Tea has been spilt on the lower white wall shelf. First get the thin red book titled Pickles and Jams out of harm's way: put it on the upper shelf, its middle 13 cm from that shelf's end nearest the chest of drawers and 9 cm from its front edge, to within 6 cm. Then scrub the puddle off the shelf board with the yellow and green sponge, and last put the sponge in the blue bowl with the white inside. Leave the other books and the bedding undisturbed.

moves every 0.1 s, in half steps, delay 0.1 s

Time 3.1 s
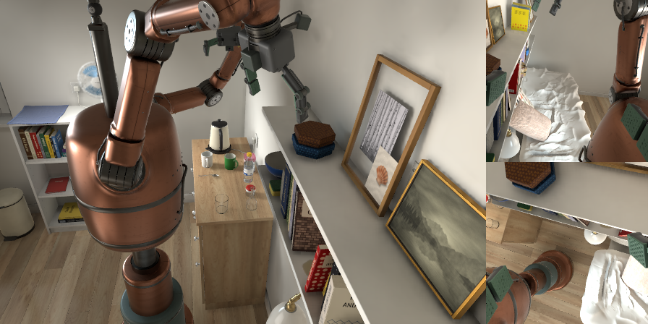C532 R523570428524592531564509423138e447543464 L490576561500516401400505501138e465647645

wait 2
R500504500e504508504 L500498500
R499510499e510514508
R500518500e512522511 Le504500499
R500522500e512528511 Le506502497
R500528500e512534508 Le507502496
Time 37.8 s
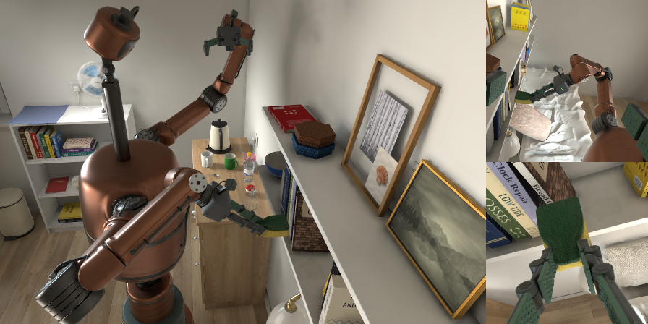C532 R516668439577563512515500401030e416653365 L490576561500517401400505501138e471650634

hold
hold
hold
hold
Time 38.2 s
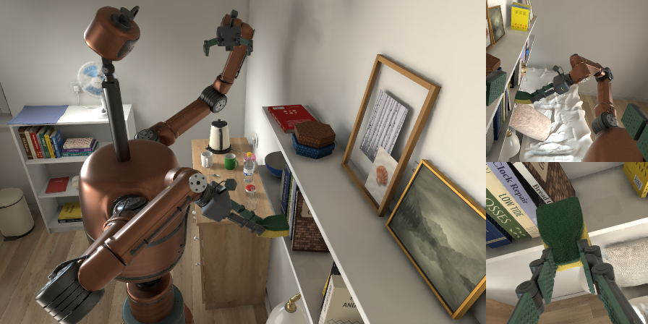C532 R516668439577563512515500401030e416653365 L490576561500517401400505501138e471650634

hold
hold
hold
hold
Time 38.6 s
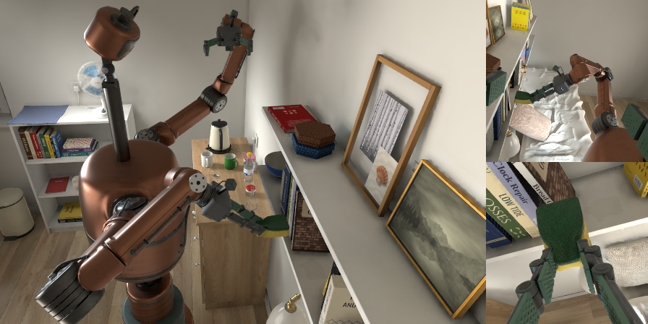C532 R516668439577563512515500401030e416653365 L490576561500517401400505501138e471650634

hold
hold
hold
hold
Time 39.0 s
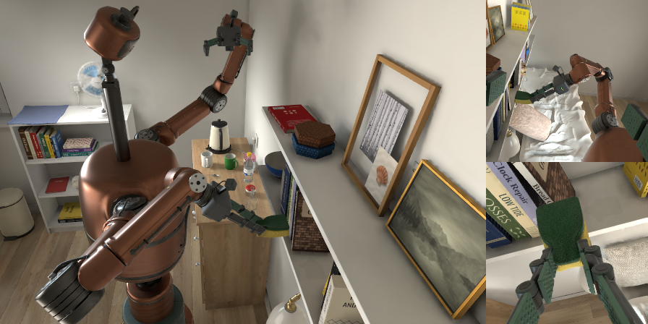C532 R516668439577563512515500401030e416653365 L490576561500517401400505501138e471650634

hold
hold
hold
hold
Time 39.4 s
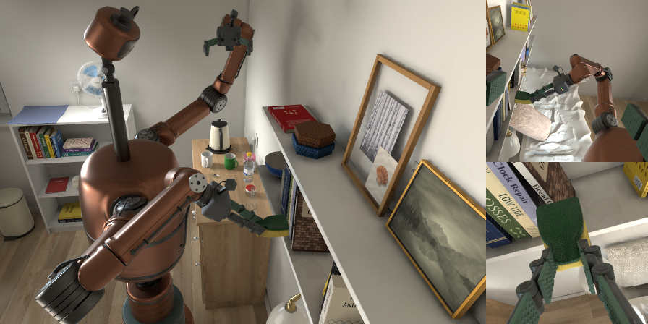C532 R516668439577563512515500401030e416653365 L490576561500517401400505501138e471650634

hold
hold
hold
hold
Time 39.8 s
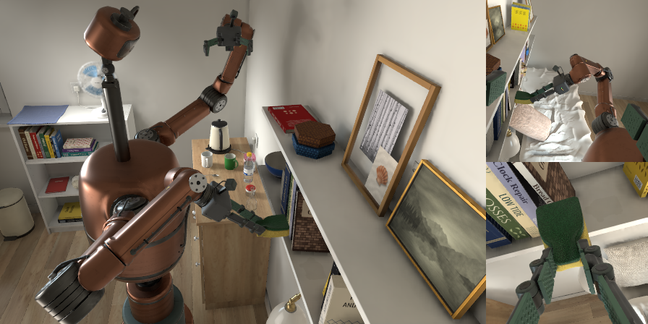C532 R516668439577563512515500401030e416653365 L490576561500517401400505501138e471650634

hold
hold
hold
hold
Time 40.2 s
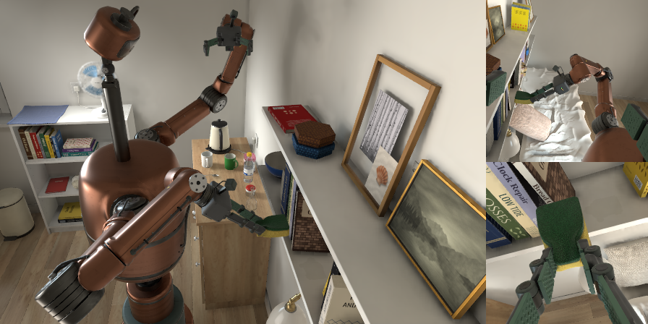C532 R516668439577563512515500401030e416653365 L490576561500517401400505501138e471650634

hold
hold
hold
hold
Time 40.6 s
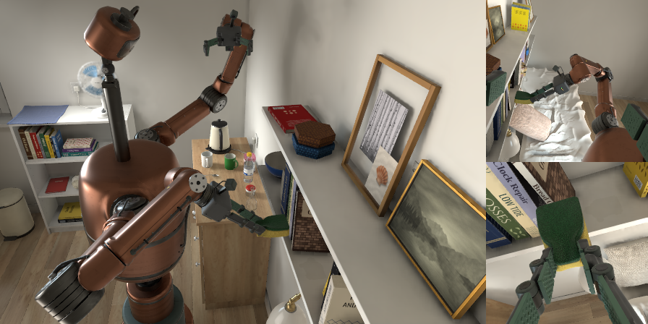C532 R516668439577563512515500401030e416653365 L490576561500517401400505501138e471650634

R497500527
R491500556
R485500594499500501500
R483498615500500503500
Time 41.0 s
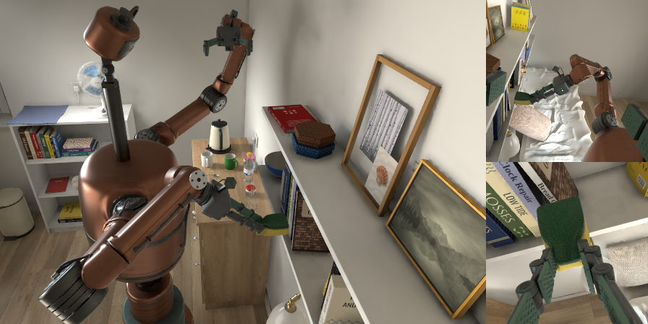C532 R516668445577563512515500401030e425650366 L490576561500517401400505501138e471650634

R482498629498500504500
R482500632e689440572
R480500634500500503500e682432597
R480500634
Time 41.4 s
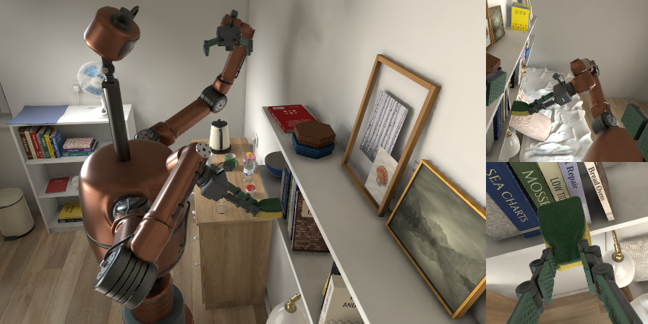C532 R513668466575565511515500401030e456640376 L490576561500517401400505501138e471650634

R478500633500500503500
R479500635500498503500
R480500634e605436653
R480500634500498503500e584440656
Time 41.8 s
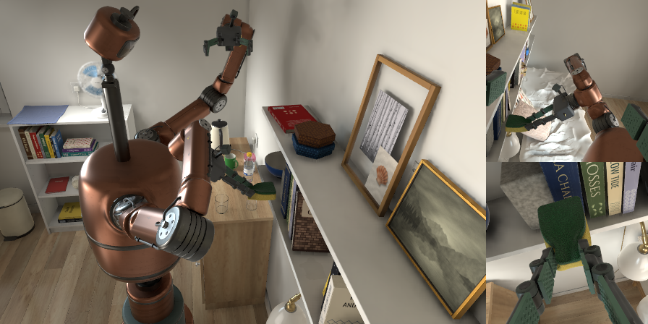C532 R509668489574566511515500401030e481628401 L490576561500517401400505501138e471650634

R479500632e567444658
R478500631500500503500e553454657
R482500632e539462654
R489500631500498503500
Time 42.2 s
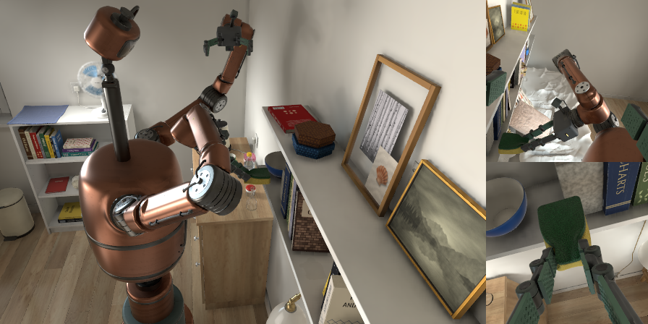C532 R506668512573567510515500401030e491619428 L490576561500517401400505501138e471650634

R511500625501498501500
R534500615501498501500
R566502594
R588502574
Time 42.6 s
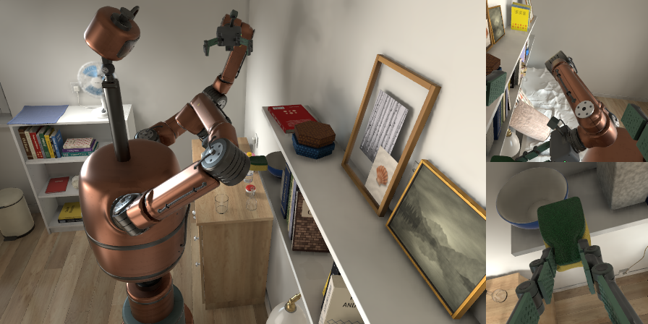C532 R509668534572568510514499401030e495618449 L490576561500517401400505501138e471650634

R606502552
R611500540
R605502529
R588500523
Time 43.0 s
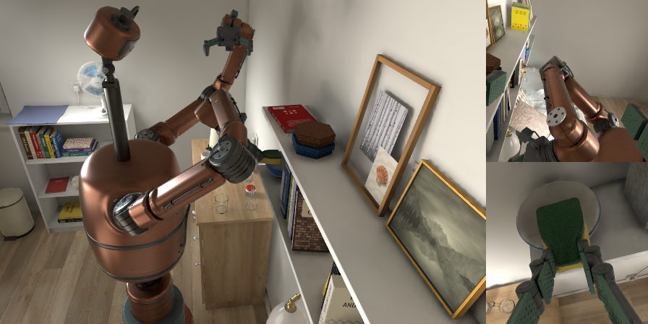C532 R526669544572569510514499401030e499624453 L490576561500517401400505501138e471650634

R557500513
hold
R507498499
hold
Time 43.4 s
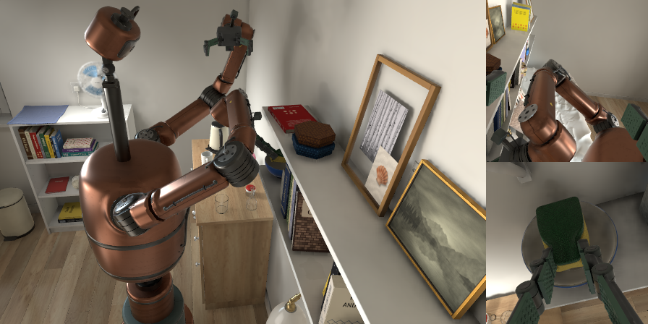C532 R535669546572568511515500401030e501626453 L490576561500517401400505501138e471650634

hold
hold
hold
hold
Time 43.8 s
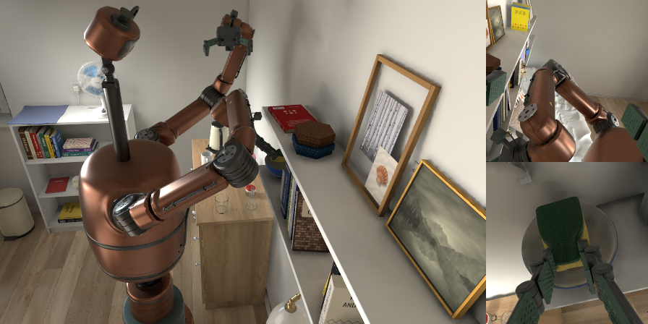C532 R535669546572568511515500401030e501626453 L490576561500517401400505501138e471650634

R500500497
Re496494498
hold
hold
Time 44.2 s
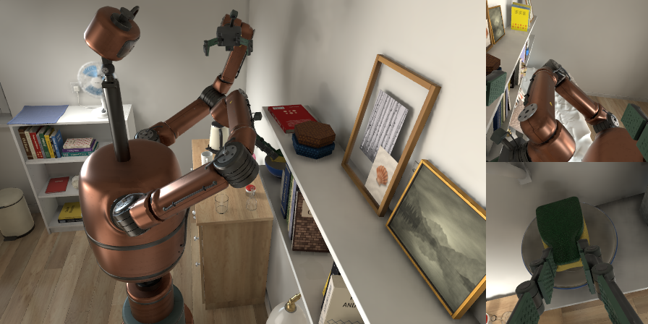C532 R536669546573568511515500401030e500625453 L490576561500517401400505501138e471650634

hold
hold
hold
hold
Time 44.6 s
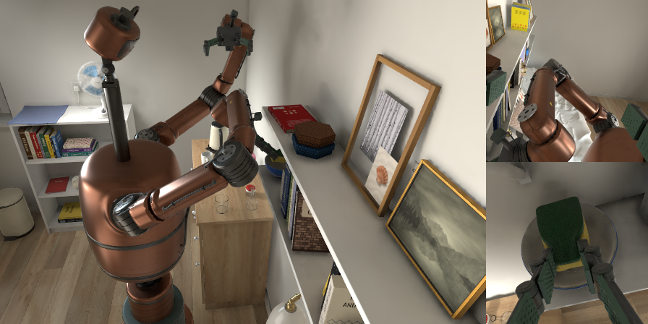C532 R536669546573568511515500401030e500625453 L490576561500517401400505501138e471650634

hold
hold
hold
hold
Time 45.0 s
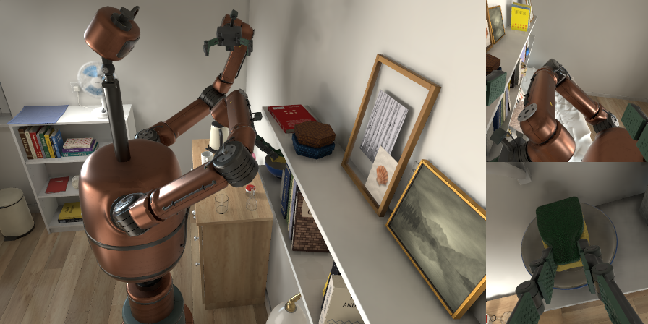C532 R536669546572568511515500401030e500625453 L490576561500517401400505501138e471650634

hold
hold
hold
hold
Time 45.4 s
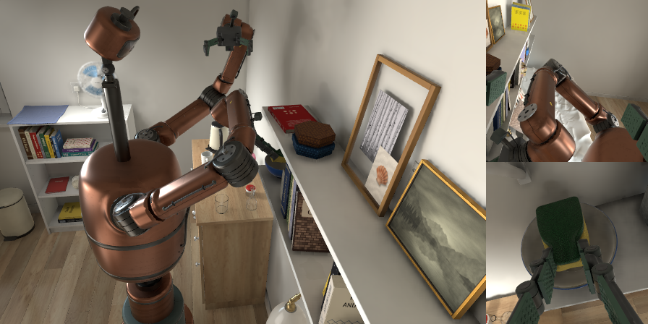C532 R536669546572568511515500401030e500625453 L490576561500517401400505501138e471650634

hold
hold
hold
hold
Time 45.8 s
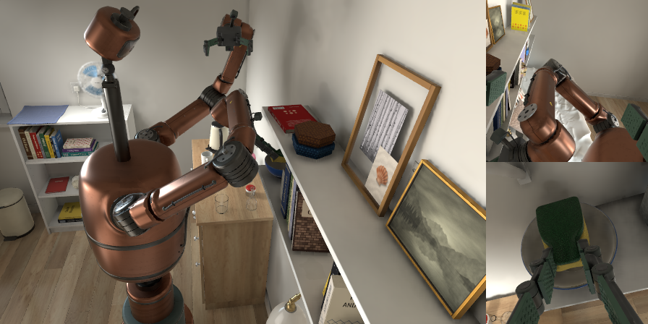C532 R536669546572568511515500401030e500625453 L490576561500517401400505501138e471650634

hold
hold
hold
hold
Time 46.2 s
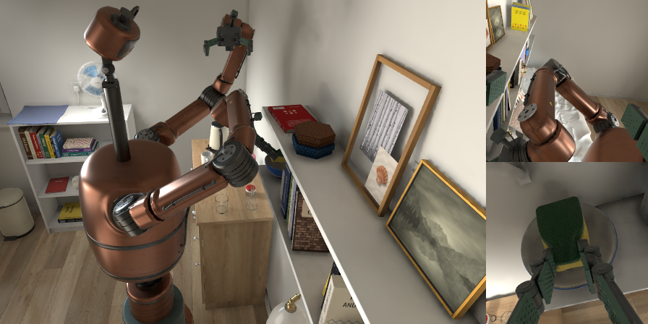C532 R536669546572568511515500401030e500625453 L490576561500517401400505501138e471650634

hold
hold
hold
hold
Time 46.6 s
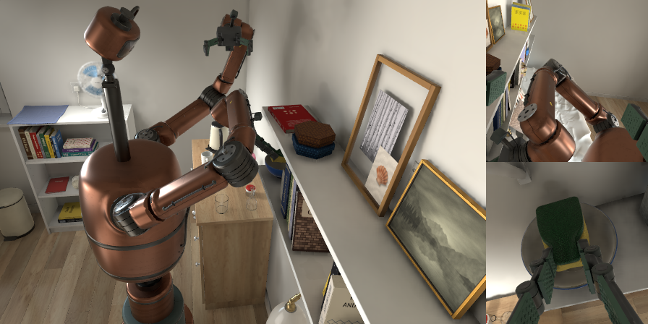C532 R536669546572568511515500401030e500625453 L490576561500517401400505501138e471650634

hold
hold
hold
hold
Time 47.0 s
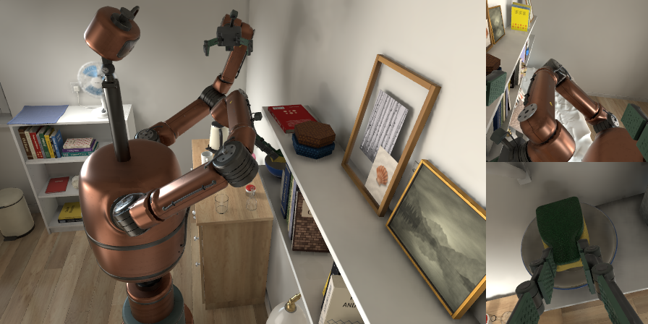C532 R536669546572568511515500401030e500625453 L490576561500517401400505501138e471650634

hold
hold
hold
hold
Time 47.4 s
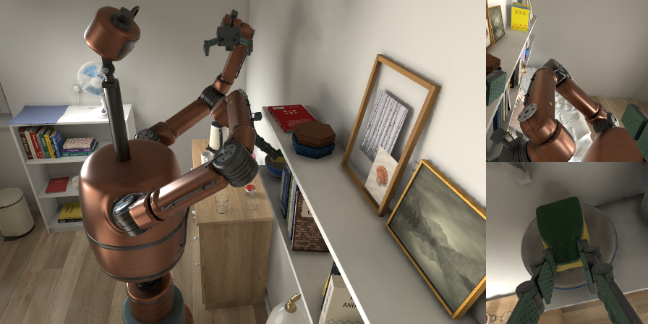C532 R536669546572568511515500401030e500625453 L490576561500517401400505501138e471650634

hold
hold
hold
hold
